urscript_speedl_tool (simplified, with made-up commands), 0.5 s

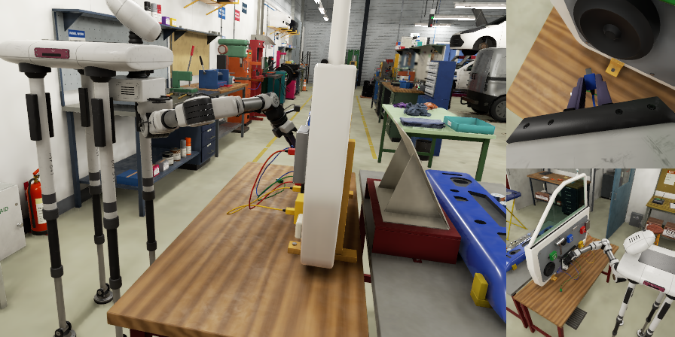R 185 356 1565, 53 81 26, 45 -1 -89, 19. Base. Camera 546, 1 28 96, 100 -4 0

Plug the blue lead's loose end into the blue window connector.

speedl(in_tool([-0.035, 0.166, -0.172, -0.25, -0.01, 0.33]), a=5)
rq_move(255)
set_base([0.000, 0.000, 0.000])
